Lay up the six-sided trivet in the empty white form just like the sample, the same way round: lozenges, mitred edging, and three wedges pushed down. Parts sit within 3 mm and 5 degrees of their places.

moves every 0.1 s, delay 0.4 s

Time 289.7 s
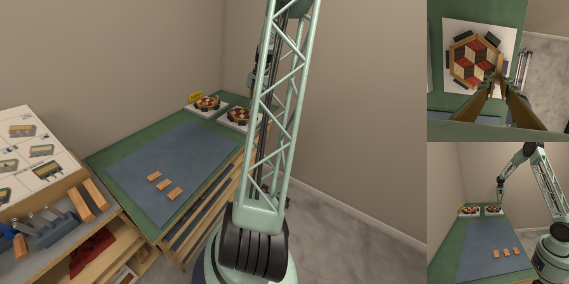C541 R575623467500600500579500439015e553475370 E448541

R499507501
hold
R500502500
hold
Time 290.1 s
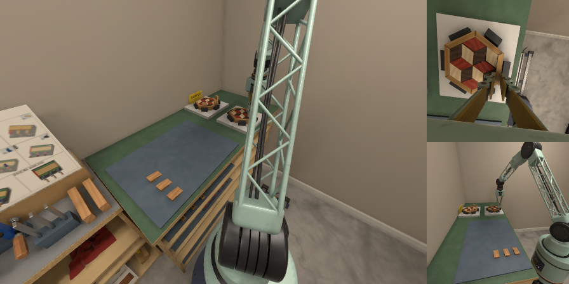C541 R574630467500600500579500439015e553477374 E448541

hold
hold
R500500500500500500510
R500500500500500500509
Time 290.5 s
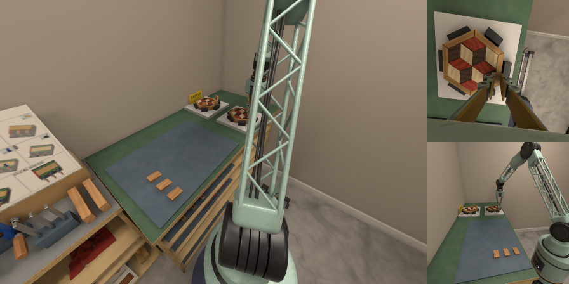C541 R574631467500600500579500439015e554478374 E448541

hold
hold
hold
hold
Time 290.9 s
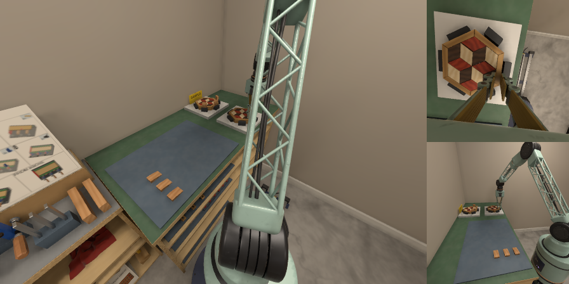C541 R574631467500600500579500439025e554478374 E448541

hold
hold
hold
R500494500
R499487500
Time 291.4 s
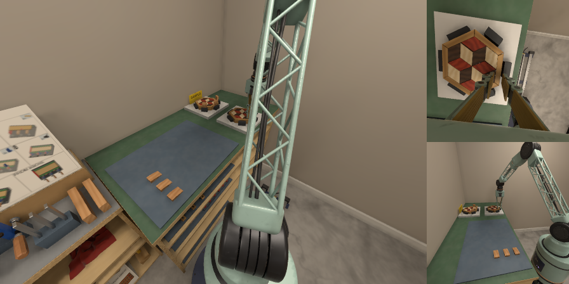C541 R574631467500600500579500439024e554478374 E448541

R492483499501497499500
R484484498502492498500
R473488496502487497500
R465494495503484497500
R460498493503482496500
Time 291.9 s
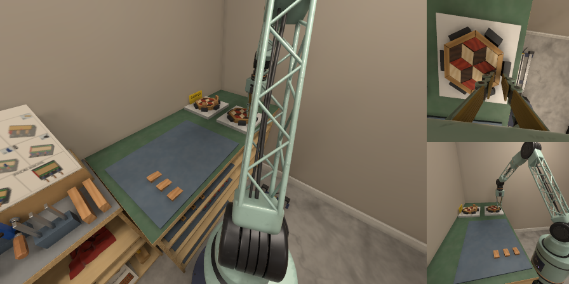C541 R573628467500600500579500439024e552475371 E448541

R461498491503482496524
R461499490502482497500
R462499489502482497500
R462499488502482496500
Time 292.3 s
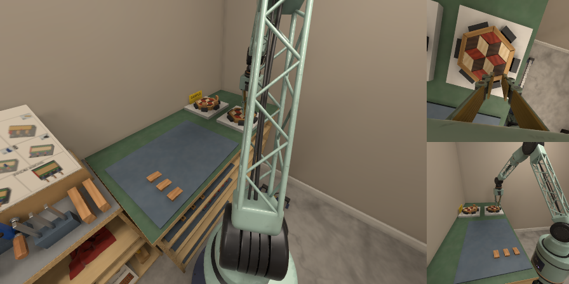C541 R561624465504600505590499457024e543470365 E448541

R463499486502482496500
R464500485502483496500
R464500483501483495500
R464500481501482495500
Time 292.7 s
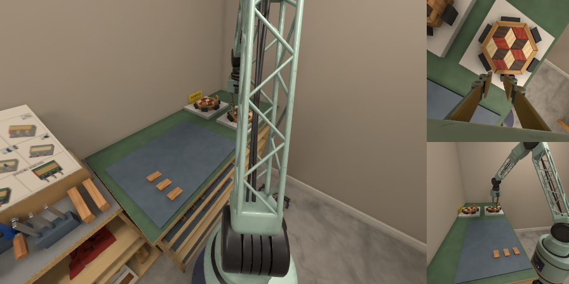C541 R544623461509599511598493484048e532465358 E448541

R465500480501482495500
R467499478500483495500
R467500478500483495500
R468500476500483494500
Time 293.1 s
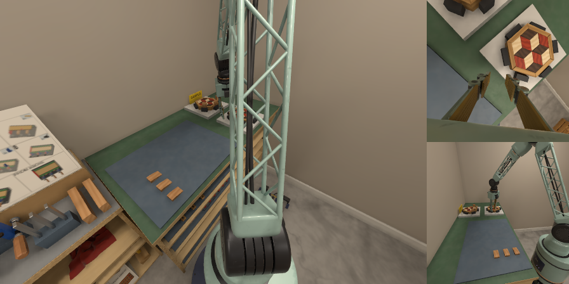C541 R527623453514598517598485511048e523461351 E448541

R469500475499483494500
R470500474499483494500
R472500472499483493500
R472501472499483493500
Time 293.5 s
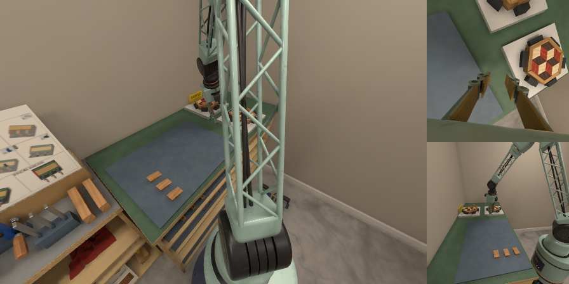C541 R511623442518595524588473539048e515457342 E448541

R473500471499484493500
R474500470498484493500
R475501469498484492500
R477501468498484492500
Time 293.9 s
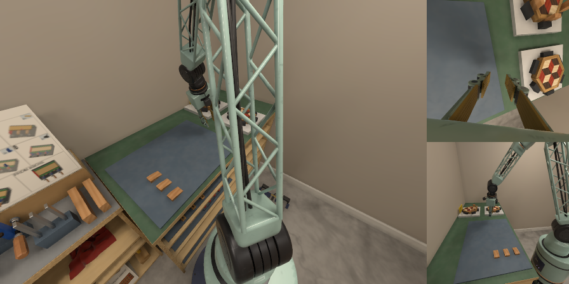C541 R499623432522593529573465558048e508455334 E448541

R477500467497484492500
R478501467497484492500
R479501466497485491500
R480501466497485491500
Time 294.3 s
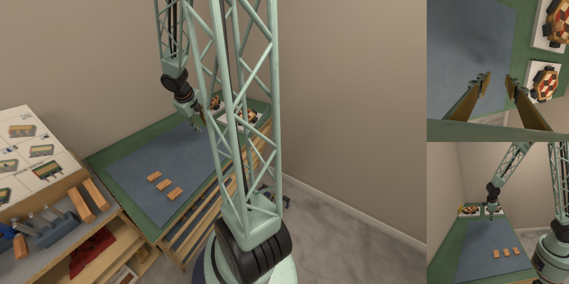C541 R488623418526590535551456574048e501453325 E448541

R480501466496485490500
R482501465496485490500
R481501464496485490500
R483501464496486490500
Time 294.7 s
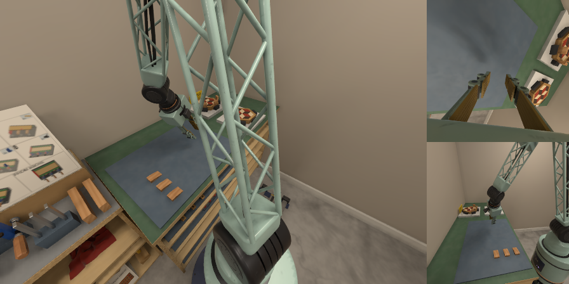C541 R477623401529586541521452585048e495452317 E448541

R483501465496486489500
R484501464495486489500
R483501463495486489500
R484501464495487489500
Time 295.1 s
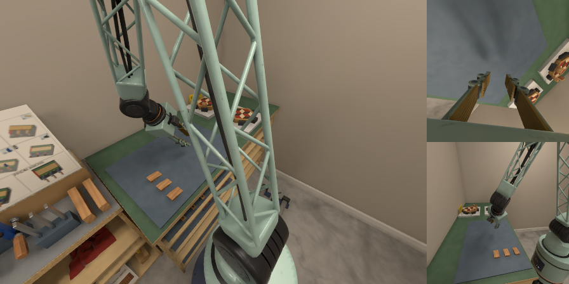C541 R470623387533583546496453588048e488451309 E448541

R485501464495487488500
R486501463494488488500
R485502463494488488500
R485504463494488487500
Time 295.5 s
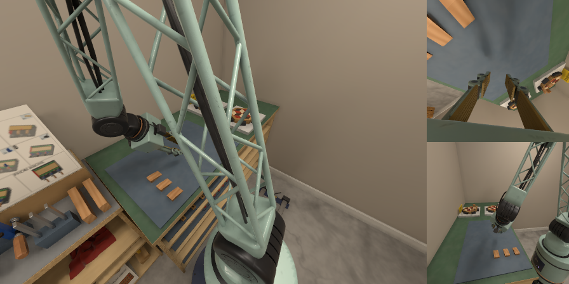C541 R463623371536578551468459585048e480452301 E448541

R485505463495488487500
R485507464495488487500
R486510464494489487500
R488514469494490487500
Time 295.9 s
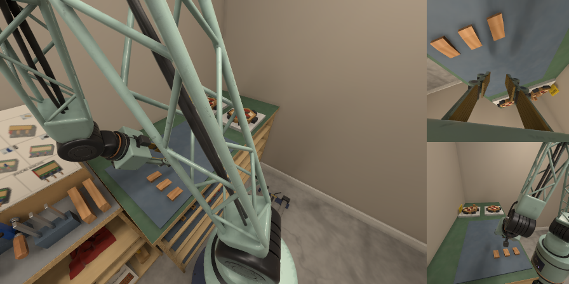C541 R456623355539574555444471578048e471454292 E448541

R491517475494492488500
R494517485495495492500
R498513494496497495500
R500507498
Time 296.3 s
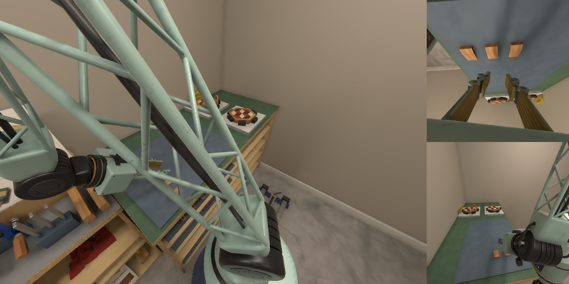C541 R449627338542568560424490564048e457460282 E448541

hold
R500500500
hold
hold
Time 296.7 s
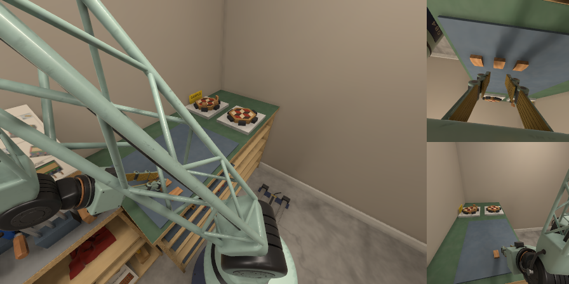C541 R448632333545566561419500559048e448465280 E448541

R500504500
R500509501500499500500
R499514501
R500516500
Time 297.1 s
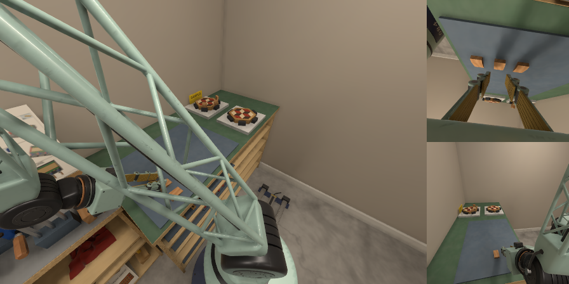C541 R448632333545567560420500560048e449464280 E448541

R500516500
R500513500
R500509500
R500504499
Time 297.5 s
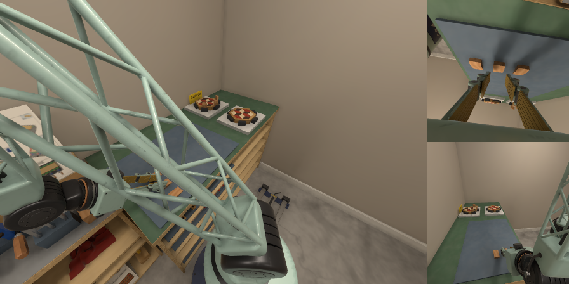C541 R447637334544567560419500559048e443468281 E448541

hold
R500501500
R500501500500500501479
R500500500
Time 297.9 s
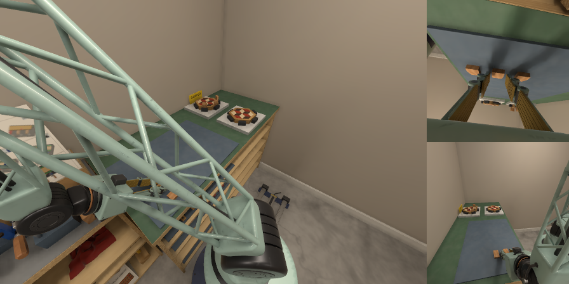C541 R447642334544566560419500559048e438471281 E448541

hold
hold
hold
hold
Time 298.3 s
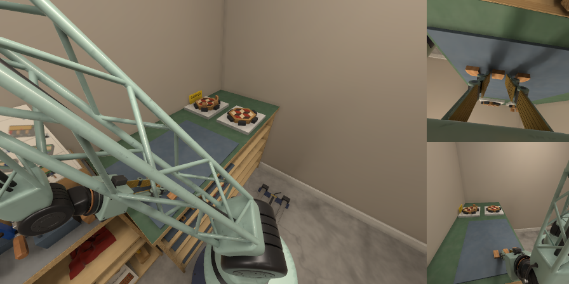C541 R447642333544567560419499559042e438471281 E448541

hold
R500500500500500500490
hold
hold
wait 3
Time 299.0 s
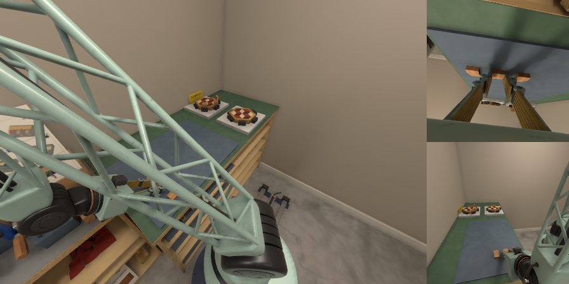C541 R447642333544567560419499559035e439471281 E448541

R500494500
R500487500
R501478500499500500500
R501473502499500501500
R503471507497501504500
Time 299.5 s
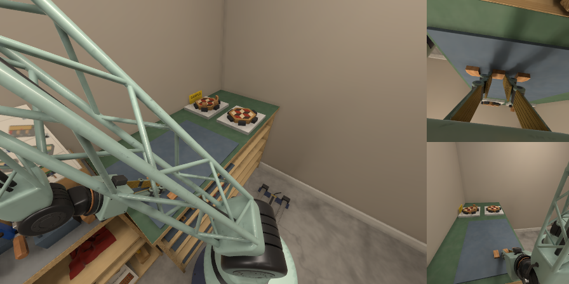C541 R447640333544567560419499559035e440470281 E448541

R505473513495502507500
R508475518493502509500
R511481522494501509500
R513487526495501508500
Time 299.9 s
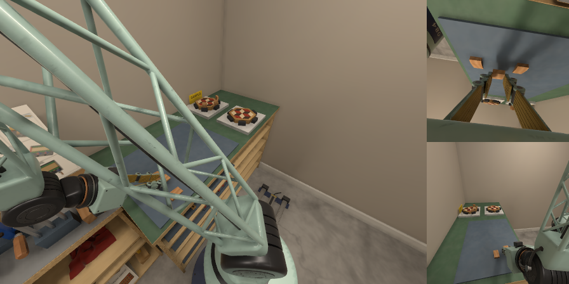C541 R448629335541572557420498560035e456461282 E448541

R513491528495501508500
R514493528495501507500
R516495527496501507500
R516497527497501506500
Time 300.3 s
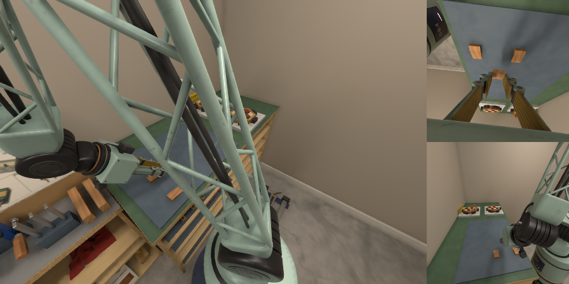C541 R453621346532583546422495562035e481450288 E448541

R516498526497501506500
R516500526497501506500
R517500526497501505500
R517500526497502505500
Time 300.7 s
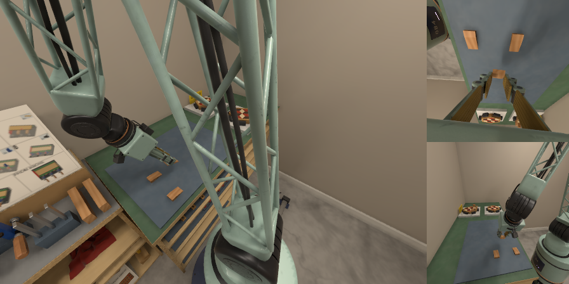C541 R459619357524589539424493564035e496446293 E448541

R518500526498502505500
R519501526498502505500
R520500526497502504500
R521500527497502503500
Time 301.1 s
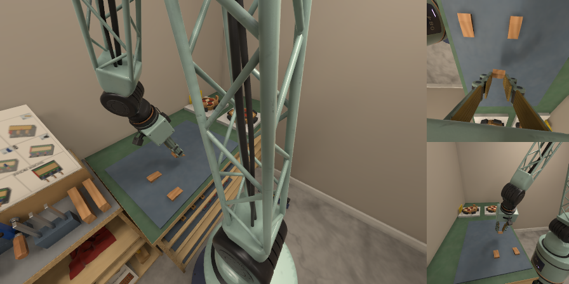C541 R466619369517594531426491567035e505445297 E448541

R522500528497502503500
R523501529497503503500
R525501530498503503500
R527501530498503503500
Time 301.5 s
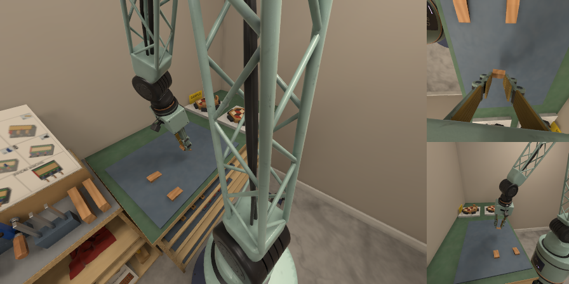C541 R476619382509597523429490570035e511445301 E448541

R529500531498503503500
R531501534497503503500
R534501536497503503500
R536501537497504503500
